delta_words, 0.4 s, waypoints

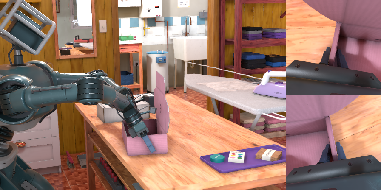R 20 552 1601, 47 88 -10, 14 -18 -97, 21. L -10 551 1845, 44 87 22, 11 20 -97, 22. Base. Camera 577, -1 20 98, 100 3 0

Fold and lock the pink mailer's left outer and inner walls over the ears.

R down 14 near 2 tipnear 1 tipright 1 close 2 L right 1 down 23 away 1 tipaway 1 tipright 1 close 1 B500500500
